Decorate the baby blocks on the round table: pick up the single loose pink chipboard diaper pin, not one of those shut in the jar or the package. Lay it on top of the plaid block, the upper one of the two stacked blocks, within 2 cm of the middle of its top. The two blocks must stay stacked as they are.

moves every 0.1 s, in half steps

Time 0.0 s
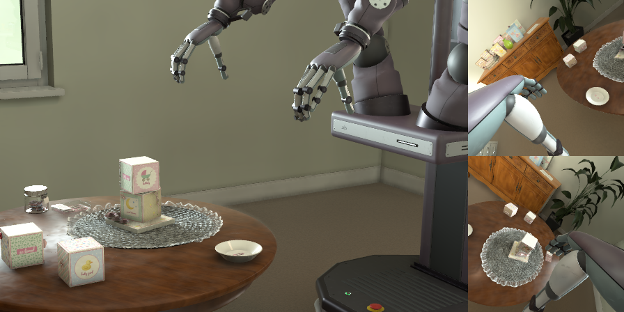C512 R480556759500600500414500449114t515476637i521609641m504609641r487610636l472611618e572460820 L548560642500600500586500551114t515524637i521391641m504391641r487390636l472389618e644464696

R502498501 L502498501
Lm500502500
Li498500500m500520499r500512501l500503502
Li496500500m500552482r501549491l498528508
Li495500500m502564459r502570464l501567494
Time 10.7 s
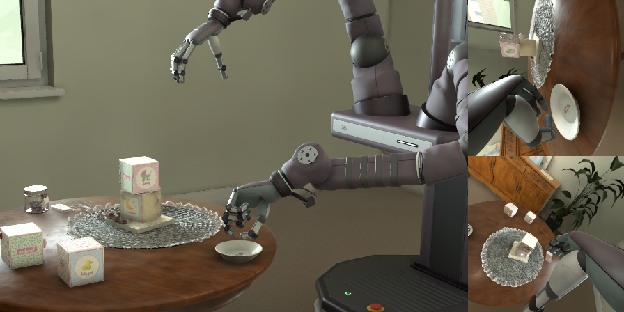C512 R480556759500600500414500449114t515476637i521609641m504609641r487610636l472611618e572460821 L502637661457572445578500438000t517470621i517445623m507465580r491468570l478468562e635585659

L500544503
L502542501
L502538501
L500528500
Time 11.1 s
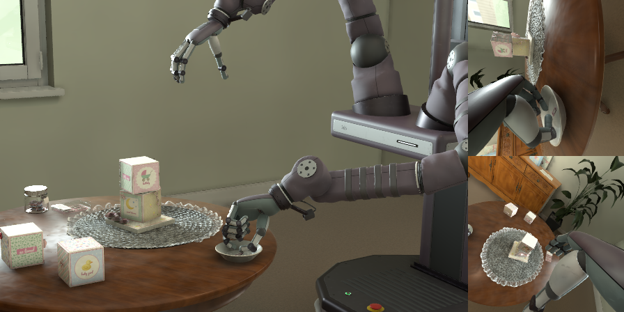C512 R480556759500600500414500449114t515476637i521609641m504609641r487610636l472611618e572460821 L502646661457572445578500438000t517470621i517445623m507465580r491468570l478468562e635590661

L502520501
L502510501
hold
hold
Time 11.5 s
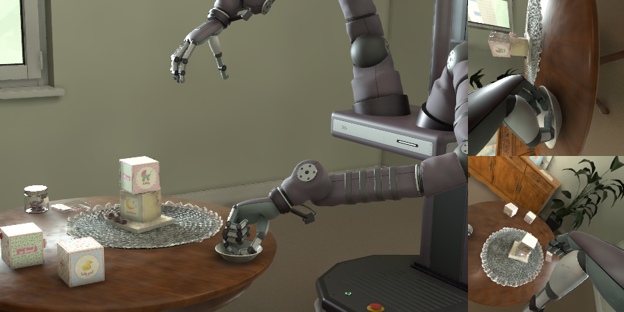C512 R480556759500600500414500449114t515476637i521609641m504609641r487610636l472611618e572460821 L502647661457572445578500438000t516470621i517446622m507465580r491468570l478468562e635591662

Lt501495500i500504500
L501504498500502500500
Li500505500
L501502498500500500500i500505500
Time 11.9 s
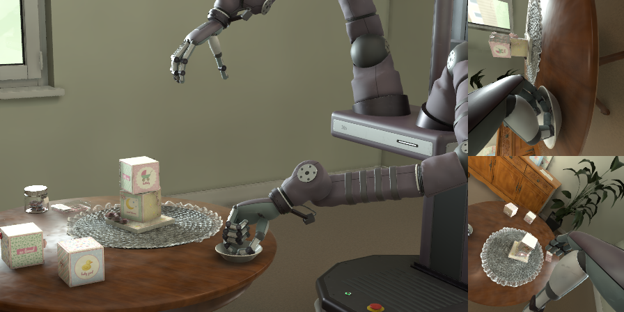C512 R480556759500600500414500449114t515476637i521609641m504609641r487610636l472611618e572460821 L502647661456572446578500437000t516466621i517448623m507465580r491468570l478468562e635591662

Lt500503500i500501500
Lt500502500i500501499m500500498r500500498l500500498
Lt501499500i501502499m500500496r500500496l500499497
Lt501499500
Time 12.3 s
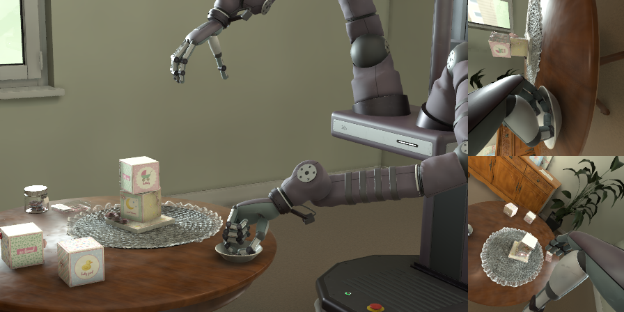C512 R480556759500600500414500449114t515476637i521609641m504609641r487610636l472611618e572460821 L502647661456572446578500437000t516467621i518449622m507465577r491468567l478468560e635591662

L503502500i500502500m500500497r500499497l500499498
L503498500m500499498r500499498l500500498
L503494500m500499498
L501486498
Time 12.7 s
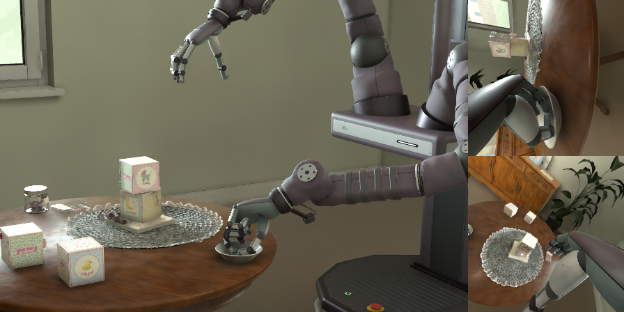C512 R480556759500600500414500449114t515476637i521609641m504609641r487610636l472611618e572460821 L502647661457572446578500438000t516467621i517450623m507465574r491467565l478467558e635591662

L500478500
L500466500t500498500
L502460501r500500499
L502452501i500502499
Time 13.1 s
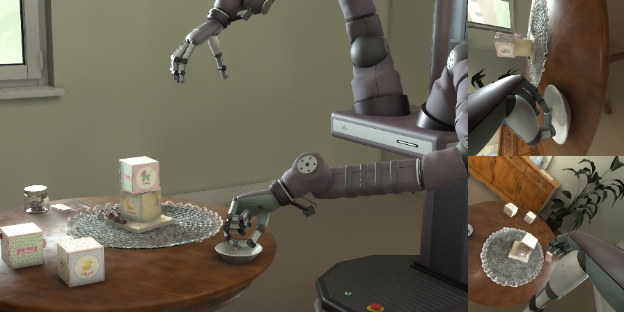C512 R480556759500600500414500449114t515476637i521609641m504609641r487610636l472611618e572460821 L502642661457572446578500438000t517467622i517450623m507464574r491467564l478467558e635588660

L502450501
L500462503
hold
hold
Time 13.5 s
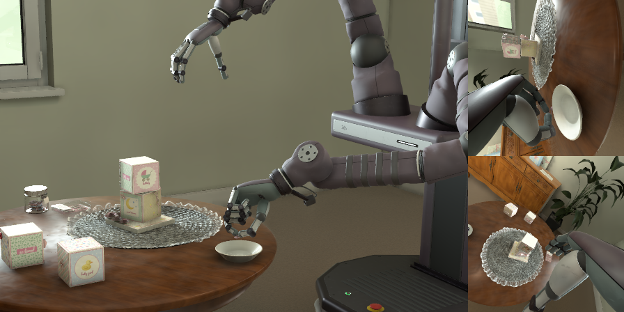C512 R480556759500600500414500449114t515476637i521609641m504609641r487610636l472611618e572460821 L502636661457572446578500438000t517467622i517450623m507464574r491467564l478467558e635584658

hold
L495474506500502500500
L487450513500506500500
L474422523500510500500
L466408534500514500500e465432480
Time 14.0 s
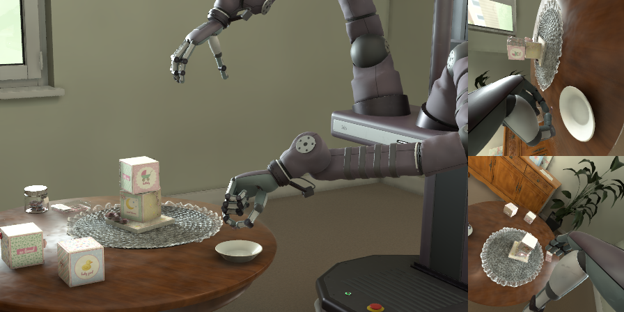C512 R480556759500600500414500449114t515476637i521609641m504609641r487610636l472611618e572460821 L500629663455572447576500435000t517467622i517450623m507464574r491467564l478467558e633578656

L455404544500514500500
L448408550500514500500
L440416557500514500500
L435422561500516500500
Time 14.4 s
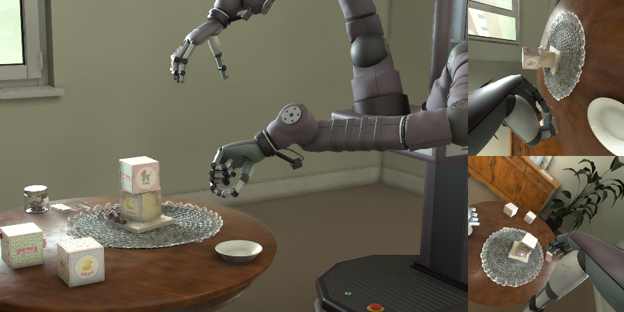C512 R480556759500600500414500449114t515476637i521609641m504609641r487610636l472611618e572460821 L491613672451572451570500429000t517467622i517450623m507464574r491467564l478467558e624566654

L431430565500516500500
L428438568500514500500
L424446570500514500500e420460531
L422452573500514500500
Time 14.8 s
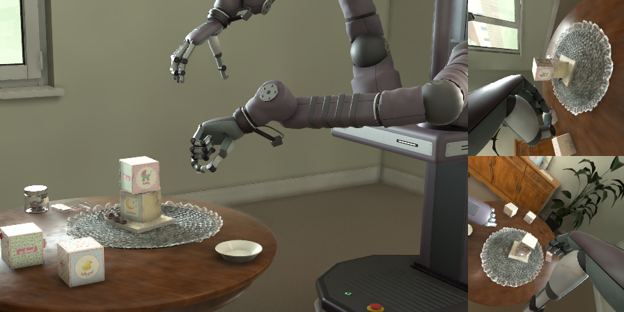C512 R480556759500600500414500449114t515476637i521609641m504609641r487610636l472611618e572460821 L478602684447572456564500423000t517467622i517450623m507464574r491467564l478467558e610556658

L419460577500516500500
L418466578499516502500
L417474577499516502500
L417480577499514502500e420482567
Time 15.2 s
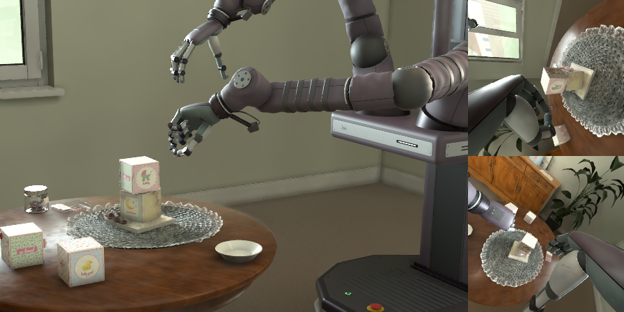C512 R480556759500600500414500449114t515476637i521609641m504609641r487610636l472611618e572460821 L463596698443572461556499417000t517467622i517450623m507464574r491467564l478467558e596550667

L417488577502514501500e419488574
L418496578502514501500e417494583
L422506573500514500500e429498587
L428514568499514502500e436504587
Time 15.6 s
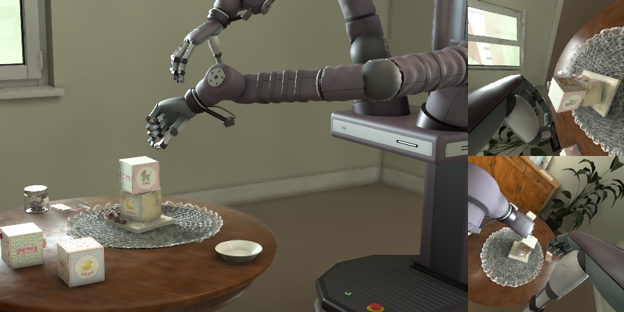C512 R480556760500600500414500449114t515476637i521609641m504609641r487610636l472611618e572460821 L448596712440572466549500413000t517467622i517450623m507464574r491467564l478467558e582547681

L441524556499512502500e443516582
L453532544499510502500e458518573
L468536531e470522558
L482536519
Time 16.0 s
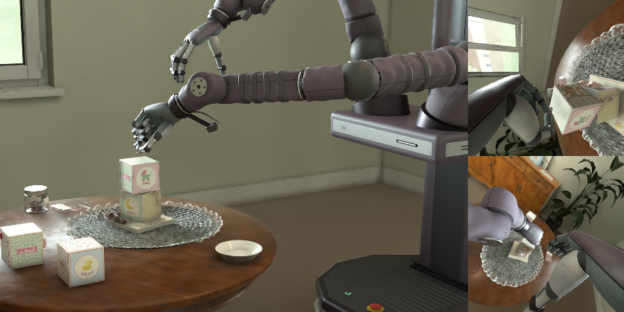C512 R480556760500600500414500449114t515476637i521609641m504609641r487610636l472611618e572460821 L439601721437572470543499410000t517467622i517450623m507464574r491467564l478467558e574550695

L493528509
L498518503
L502508501
hold
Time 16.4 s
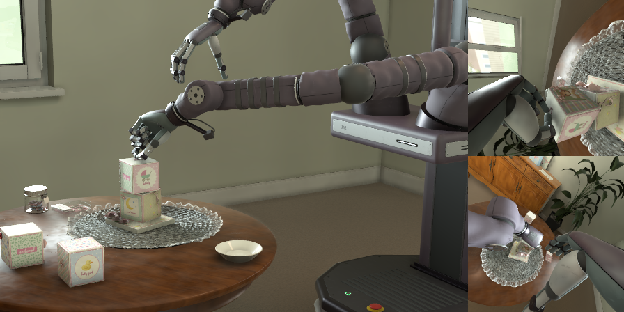C512 R480556760500600500414500449114t515476637i521609641m504609641r487610636l472611618e572460821 L438605722437572470543499410000t517467622i517450623m507464574r491467564l478467558e572552698

hold
hold
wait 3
L504498498
hold
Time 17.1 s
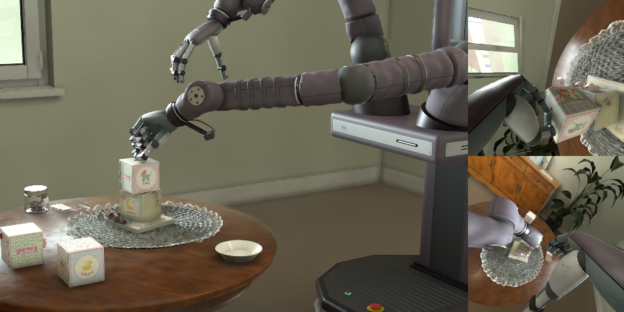C512 R480556760500600500414500449114t515476637i521609641m504609641r487610636l472611618e572460821 L438605722437572470543499410000t517467622i517450623m507464574r491467564l478467558e572552697

hold
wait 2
Lt500499500i500501500
Lt500501500i500499500
Lt500504500i500497500
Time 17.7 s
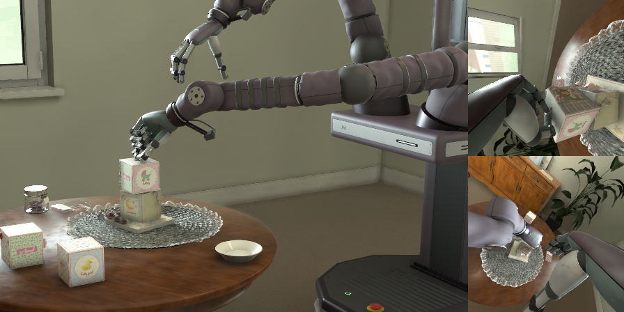C512 R480556760500600500414500449114t515476637i521609641m504609641r487610636l472611618e572460821 L438605722437572470543499410000t517467622i517450623m507464574r491467564l478467558e573552697

Lt499506500i499494499
Lt498515502i498484500m500500503r500501503l500501502
Lt499513500i498485500m500501504r500501504l500501503
Lm500500504r500501504l500501504
